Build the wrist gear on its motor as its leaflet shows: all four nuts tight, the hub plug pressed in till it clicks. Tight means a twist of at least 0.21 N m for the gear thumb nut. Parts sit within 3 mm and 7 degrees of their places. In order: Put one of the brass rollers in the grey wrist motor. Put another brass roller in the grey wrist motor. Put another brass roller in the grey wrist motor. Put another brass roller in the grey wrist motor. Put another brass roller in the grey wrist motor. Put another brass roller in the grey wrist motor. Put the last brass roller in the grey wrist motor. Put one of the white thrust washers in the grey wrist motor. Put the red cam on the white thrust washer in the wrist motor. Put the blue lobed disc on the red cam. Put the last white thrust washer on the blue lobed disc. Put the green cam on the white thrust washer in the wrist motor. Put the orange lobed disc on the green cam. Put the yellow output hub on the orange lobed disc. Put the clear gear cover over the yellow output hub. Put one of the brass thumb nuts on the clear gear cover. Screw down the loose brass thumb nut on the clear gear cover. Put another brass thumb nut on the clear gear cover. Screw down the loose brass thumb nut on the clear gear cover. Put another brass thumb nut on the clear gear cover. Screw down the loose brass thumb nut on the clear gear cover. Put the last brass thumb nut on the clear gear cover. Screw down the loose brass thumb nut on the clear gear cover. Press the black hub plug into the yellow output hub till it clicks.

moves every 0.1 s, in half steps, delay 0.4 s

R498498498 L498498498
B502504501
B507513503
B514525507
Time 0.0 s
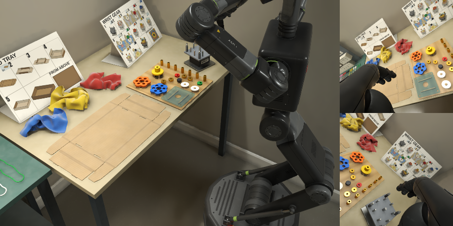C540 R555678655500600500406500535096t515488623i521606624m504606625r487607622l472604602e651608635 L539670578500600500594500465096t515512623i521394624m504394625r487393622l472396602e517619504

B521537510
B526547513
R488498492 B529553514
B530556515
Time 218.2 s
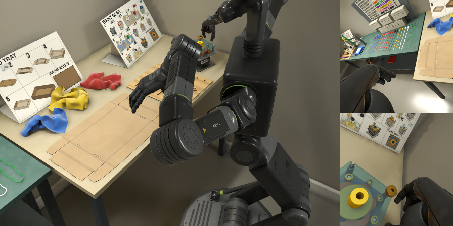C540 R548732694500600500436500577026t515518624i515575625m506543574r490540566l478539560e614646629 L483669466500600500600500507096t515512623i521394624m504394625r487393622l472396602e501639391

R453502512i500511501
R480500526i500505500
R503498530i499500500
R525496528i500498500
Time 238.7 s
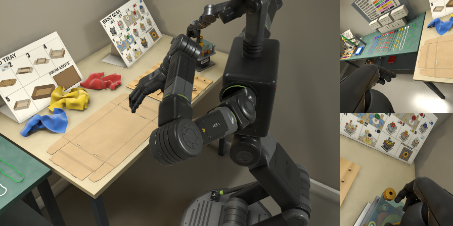C540 R528731679500600500437500577026t515518625i515575625m506543574r490540565l479539559e610653632 L483669466500600500600500507096t515512623i521394624m504394625r487393622l472396602e501640391

R444500496i501508502
R458502514i500510502
R480502526
R503498530i499500500
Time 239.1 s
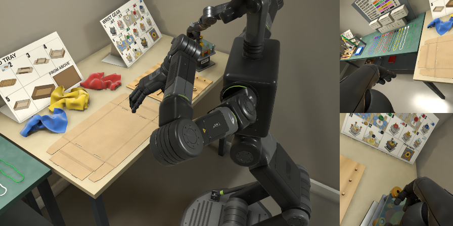C540 R524730673500600500437500578022t515518625i515567624m506543574r490540565l479539559e609655633 L483669466500600500600500507096t515512623i521394624m504394625r487393622l472396602e501640391

R525496528
R541496523i500498499
R547498512i500497499
R547500500i500494499
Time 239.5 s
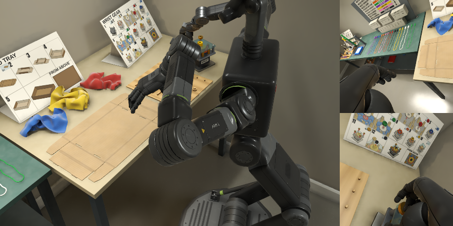C540 R516731676500600500437500577026t515519625i516577626m506543574r490540565l479539559e605659635 L482670466500600500600500507096t515512623i521394624m504394625r487393622l472396602e501640391

R533498482
R515498473
R492498467i499500500
R472500468i500501500
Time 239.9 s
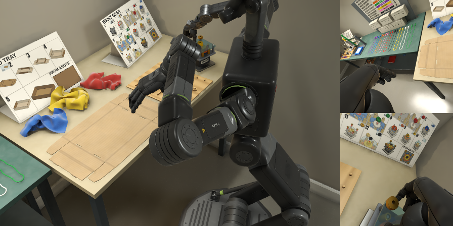C540 R523731681500600500437500577027t515519625i515579626m506543574r490540565l479539559e608656634 L483670466500600500600500507096t515512623i521394624m504394625r487393622l472396602e501640391

R455498476
R444500482
R445500498i501508502
R455502512i500510502
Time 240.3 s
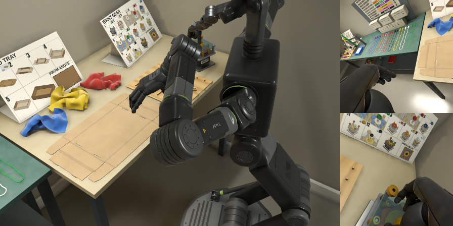C540 R528731676500600500437500577025t515518625i515575625m506543574r490540565l479539559e611652631 L483669466500600500600500507096t515512623i521394624m504394625r487393622l472396602e501640391

R476502513
Ri499500500
hold
R499496496i500498500
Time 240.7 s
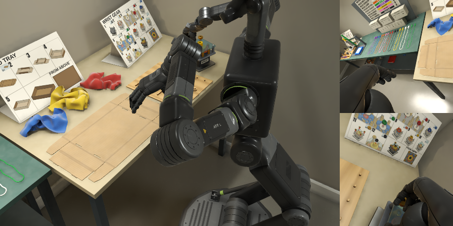C540 R519731673500600500437500577024t515518625i516573625m506543574r490540565l479539559e607657634 L483670465500600500600500507096t515512623i521394624m504394625r487393622l472396602e501640391

hold
R499498506
R506498519
R517498527
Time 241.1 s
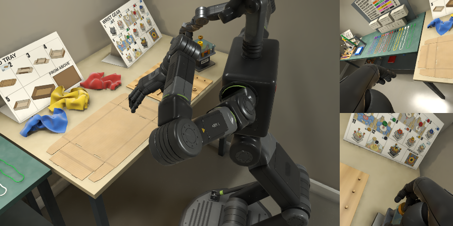C540 R516731675500600500437500577026t515519625i515577626m506543574r490540565l479539559e605659636 L483669466500600500600500507096t515512623i521394624m504394625r487393622l472396602e501640391

R533498527
R544498516i500499499
R550498507i499496499
R541498491i499493499e524478486
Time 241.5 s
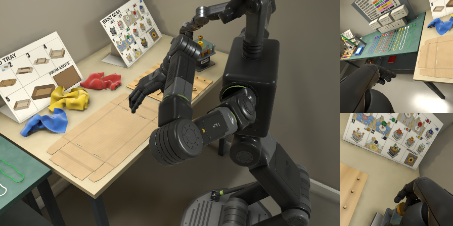C540 R517731677500600500437500577026t515519625i515576626m506543574r490540565l479539559e605659635 L483670466500600500600500507096t515512623i521394624m504394625r487393622l472396602e501640391

R526496477i500494499e524482486
R503496469500498500500i500498500e511496494
R482500467i500501500e496506503
R462500472
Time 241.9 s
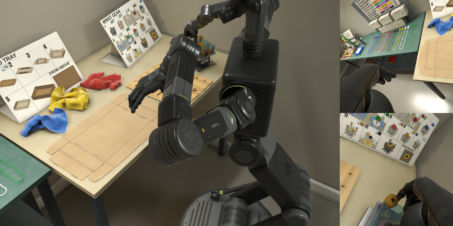C540 R525731681500600500437500577028t515519625i515579626m506543574r490540565l479539559e608654633 L482670466500600500600500507096t515512623i521394624m504394625r487393622l472396602e501640391

R449500477
R443500488i501505501
R450502505i500509502
R469502522
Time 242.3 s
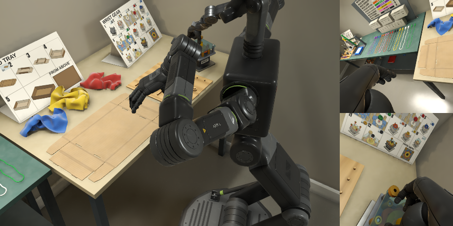C540 R527731675500600500437500577024t515518625i514573625m506543574r490540565l479539559e611653632 L483669466500600500600500507096t515512623i521394624m504394625r487393622l472396602e501639391

R493500528i500501500
R516496530i500499500
R533496527
R544496518i500499500
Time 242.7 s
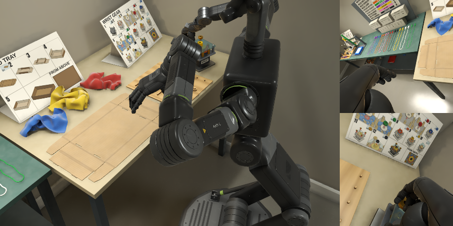C540 R518731673500600500436500577026t515519625i515575626m506543574r490540565l479539559e606658635 L483670465500600500600500507096t515512623i521394624m504394625r487393622l472396602e501639391

R550498507i499496499
R543500490i500493499
R526498475i500494499
R503498469i500498500
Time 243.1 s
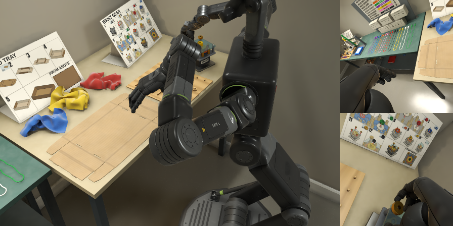C540 R519731679500600500436500577027t515519625i516579626m506543574r490540565l479539559e606658635 L483670466500600500600500507096t515512623i521394624m504394625r487393622l472396602e501639391

R480498467i500501500
R462498472
R449498477
R443500490
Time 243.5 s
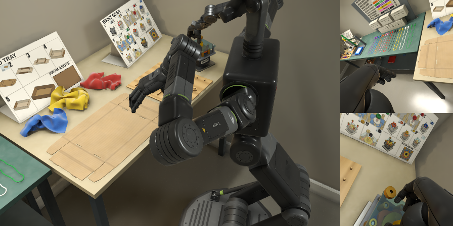C540 R528731678500600500436500577025t515518625i515574625m506543574r490540565l479539559e611652632 L483669466500600500600500507096t515512623i521394624m504394625r487393622l472396602e501639391

R450502507i500508502
R469502522i500506501
R493498528i500501500
R516496530
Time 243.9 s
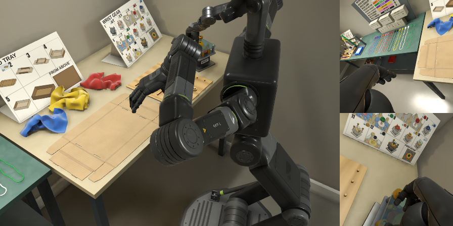C540 R522731673500600500436500577023t515518625i515569624m506543574r490540565l479539559e608656634 L483669466500600500600500507096t515512623i521394624m504394625r487393622l472396602e501639391

R535496526
R544498516i500499500
R550500507i499496500
R541500491i499493500
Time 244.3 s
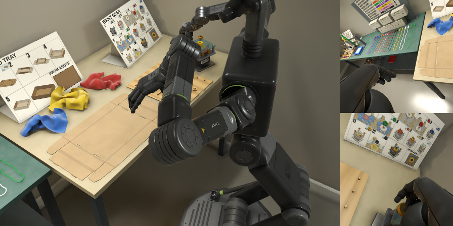C540 R517731677500600500436500577026t515519625i515576626m506543574r490540565l479539559e605659635 L482670466500600500600500507096t515512623i521394624m504394625r487393622l472396602e501639391

R526498477i500493500
R504498469i500498500
R482498467i500500499
R462498472i500501500
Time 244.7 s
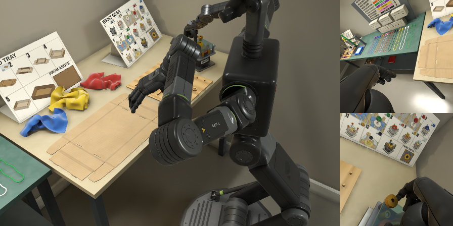C540 R524731681500600500436500577028t515519625i515579626m506543574r490540565l479539559e608655633 L482670466500600500600500507096t515512623i521394624m504394625r487393622l472396602e501639391

R449498477i500502500
R445500490
R450502507i500509501
R469502522i500508501
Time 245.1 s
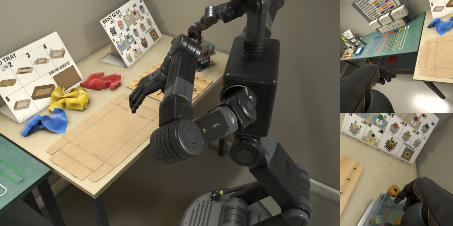C540 R527731675500600500436500577024t515518625i514572625m506543574r490540565l479539559e610653632 L483669466500600500600500507096t515512623i521394624m504394625r487393622l472396602e501639391

R493498528i500502500
R516496530i500499500
R533496527
R544498516
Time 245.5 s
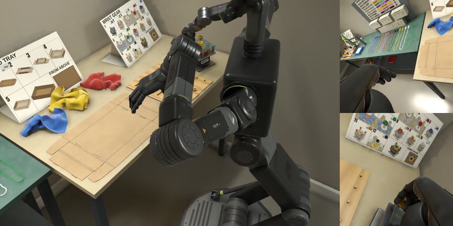C540 R518731673500600500436500577025t515519625i515574625m506543574r490540565l479539559e606658635 L483670465500600500600500507096t515512623i521394624m504394625r487393622l472396602e501639391

R550500505i499496500
R543500490i500493499
R526498477i500494499
R503496469i500498500
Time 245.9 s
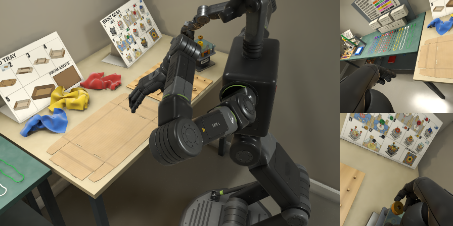C540 R519731679500600500436500577027t515519625i516579626m506543574r490540565l479539559e606658635 L483670466500600500600500507096t515512623i521394624m504394625r487393622l472396602e501639391

R482498467i500501500
R462498472
R449500477
R443500490
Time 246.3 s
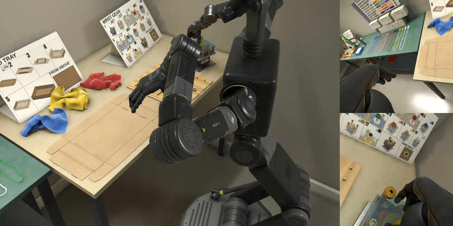C540 R528731679500600500436500577025t515518625i515574625m506543574r490540565l479539559e610652632 L483669466500600500600500507096t515512623i521394624m504394625r487393622l472396602e501639391

R450502507i500508502
R469502522i500507501
R493500528i500502500
R518496529i500499500
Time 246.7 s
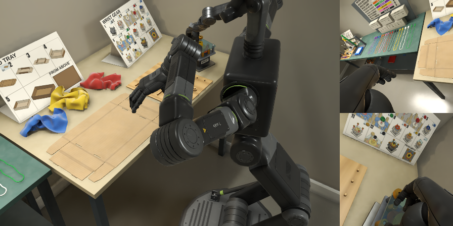C540 R523731673500600500437500577022t515518625i515569624m506543574r490540565l479539559e609654633 L483669466500600500600500507096t515512623i521394624m504394625r487393622l472396602e501639391

R535496524
R544496516e522482488
R548498508i499495499
R541500491i499492499
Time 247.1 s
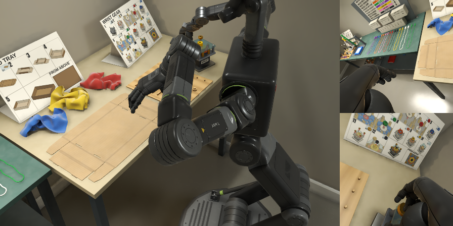C540 R517732676500600500436500577026t515519625i515577626m506543574r490540565l479539559e605659636 L482670466500600500600500507096t515512623i521394624m504394625r487393622l472396602e501639391

R526498477i500493499
R504498469i500498500
R482498467i500501500
R462500472
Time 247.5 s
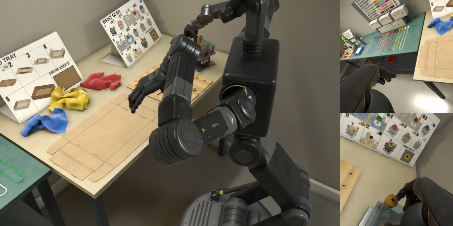C540 R526731680500600500436500577027t515519625i515577626m506543574r490540565l479539559e610654633 L482670466500600500600500507096t515512623i521394624m504394625r487393622l472396602e501639391

R449500477
R443500488i501505501
R450502507i500509502
R466502514i500507501
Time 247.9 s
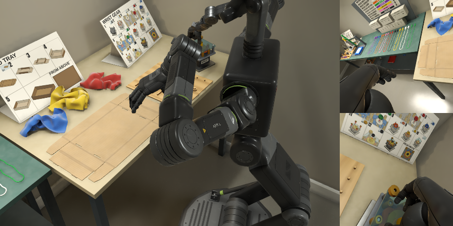C540 R527731676500600500436500577025t515518625i515574625m506543574r490540565l479539559e611653632 L483669466500600500600500507096t515512623i521394624m504394625r487393622l472396602e501640391

R485498507i500501500
hold
Ri500498500
hold
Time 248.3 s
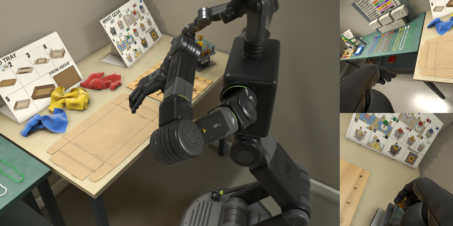C540 R518732673500600500436500577025t515519625i515575626m506543574r490540565l479539559e606658635 L483670465500600500600500507096t515512623i521394624m504394625r487393622l472396602e501640391

R498498500
R502498514
R511498526
R526498530
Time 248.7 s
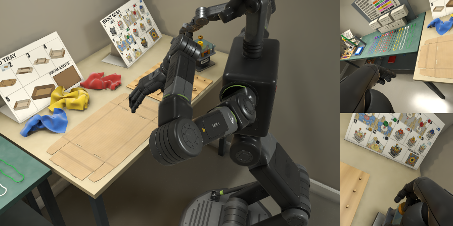C540 R516731674500600500436500577026t515519625i515576626m506543574r490540565l479539559e605659636 L483669466500600500600500507096t515512623i521394624m504394625r487393622l472396602e501639391

R539498523
R549498513i499498499
R549498499i499494499
R533500482i500493499
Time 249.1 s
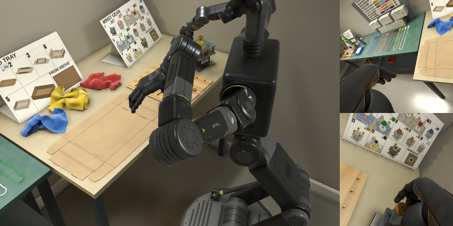C540 R517731677500600500436500577026t515519625i515576626m506543574r490540565l479539559e605659635 L483670466500600500600500507096t515512623i521394624m504394625r487393622l472396602e501639391

R513498471i500497500
R490498467i500500501
R472498468i500501500
R457500475
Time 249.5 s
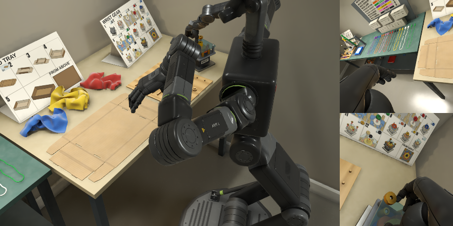C540 R527731680500600500436500577026t515519625i515576625m506543574r490540565l479539559e610653632 L483669466500600500600500507096t515512623i521394624m504394625r487393622l472396602e501639391

R444500482i501503500
R445500498i501507501
R458502514i500509501
R482500526i500503500
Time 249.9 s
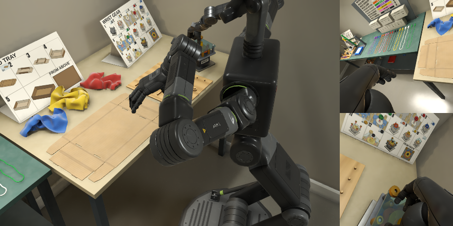C540 R527731675500600500437500577024t515518625i514573625m506543574r490540565l479539559e611653632 L483669466500600500600500507096t515512623i521394624m504394625r487393622l472396602e501639391

R505498530i499500500
R527494528
R540496521
R547498514i500497500
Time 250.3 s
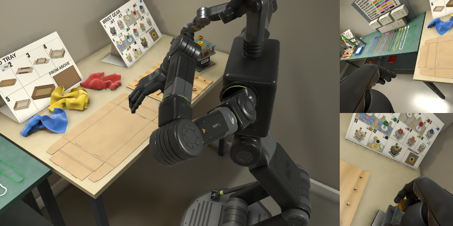C540 R517732674500600500436500577026t515519625i516576625m506543574r490540565l479539559e605659635 L482670466500600500600500507096t515512623i521394624m504394625r487393622l472396602e501640391

R547500500i500493500
R533498482i501493500
R515498473
R492498467i500500499
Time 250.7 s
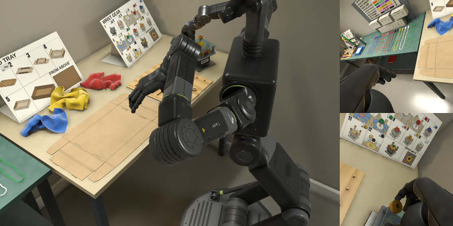C540 R521731680500600500436500577028t515519625i515581626m506543574r490540565l479539559e606657635 L483670466500600500600500507096t515512623i521394624m504394625r487393622l472396602e501639391

R472498468i500501500
R455498476
R446500483500500500500i500504501
R447502497i500508501
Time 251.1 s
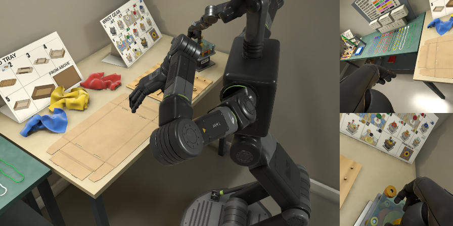C540 R528731678500600500436500577025t515518625i516574626m506543574r490540565l479539559e611652632 L483669466500600500600500507096t515512623i521394624m504394625r487393622l472396602e501640391

R456502514i499509501
R466500526i500503500
R477498529500496500500i500499500
R492500524500476500500
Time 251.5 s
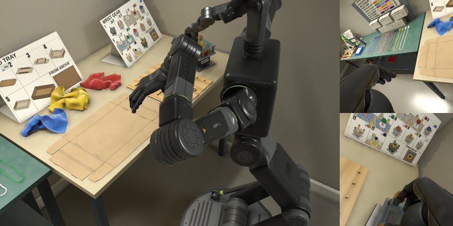C540 R522731673500600500436500577022t515519625i516569625m506543574r490540565l479539559e608655633 L483669465500600500600500507096t515512623i521394624m504394625r487393622l472396602e501639391

R507498517500456500500
R515498516500444500500
R515496516500440500500
R508498513502438500500
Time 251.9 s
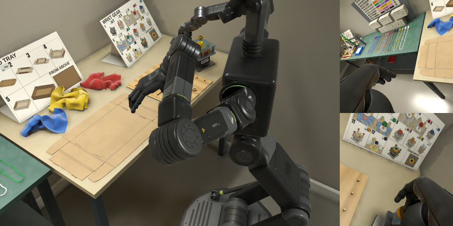C540 R515732677500600500436500576026t515519625i515577626m506543574r490540565l479539559e603661636 L482670466500600500600500507096t515512623i521394624m504394625r487393622l472396602e501639391

R504498509502438500500
R501500506500432500500
R500498502500420500500
R495496497500424502500
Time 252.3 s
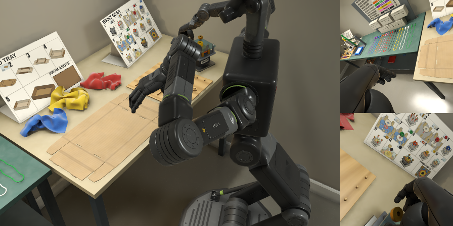C540 R517732681501600499413501550026t515519625i515576626m506543574r490540565l479539559e604660636 L483669466500600500600500507096t515512623i521394624m504394625r487393622l472396602e501639391

R495496495500454502500
R497498496500484500500
hold
hold
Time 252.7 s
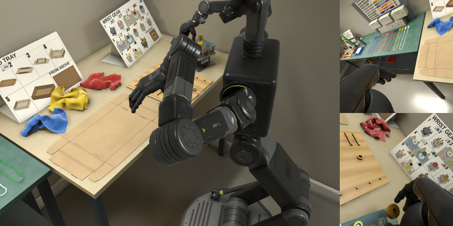C540 R518732683501600500400501504026t515519625i515576626m506543574r490540565l479539559e600666638 L483669466500600500600500507096t515512623i521394624m504394625r487393622l472396602e501639391

Rt500502500i500498500
R500498500t500508500i500492500
Rt500513500i500487500
Rt500512500i500487500
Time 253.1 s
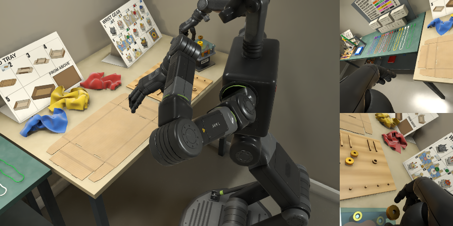C540 R518732682500600500401500483026t515519625i515576626m506543574r490540565l479539559e597669639 L483670466500600500600500507096t515512623i521394624m504394625r487393622l472396602e501640391

Rt500504499i500495499
Rt501517494i502482493m500500498r500501499l500501499
Rt503531486i505469485m500500497r500500497l500500497
Rt504538482i507463481l501500497
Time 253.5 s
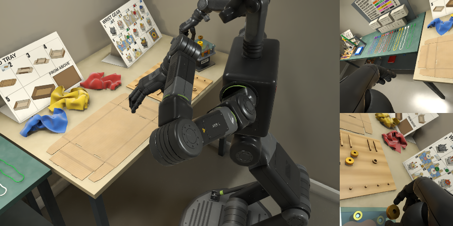C540 R518732682500600500401500483016t515525625i515569626m506543574r490540565l479539559e597669639 L483670466500600500600500507096t515512623i521394624m504394625r487393622l472396602e501640391

Rm500500497r500500497l501500497
Rt505537483i505463481m500500497r500500497l501501498
Rm500500497l500500498
Rm500500497r500500497l500500498
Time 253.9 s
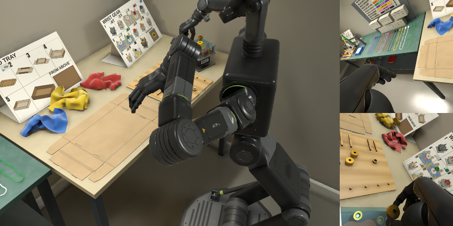C540 R518732683500600500401500484010t515529624i517565625m506543572r490540564l479539558e597669639 L483670466500600500600500507096t515512623i521394624m504394625r487393622l472396602e501640391

hold
Rt507537482m500500497r500501497l500501498
hold
Rm500500497l500501498
